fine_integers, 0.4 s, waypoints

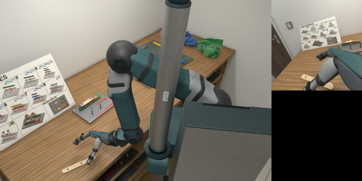R 36 472 77, -54 63 -56, 75 66 1, 96, tips 15 -12 123, 24 104 125, 6 106 125. Base. Camera -554 213 924, 77 6 -64, 10 -99 3
3592,47174,7722,-9112,-20152,-4963,9600,1505,-1203,12291,2375,10420,12485,590,10614,12531,0,0,0

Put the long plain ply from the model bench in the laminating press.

5559,46642,7861,-9080,-21646,-4862,7117,1505,497,12491,2386,9051,12557,593,9121,12541,-1,0,-1
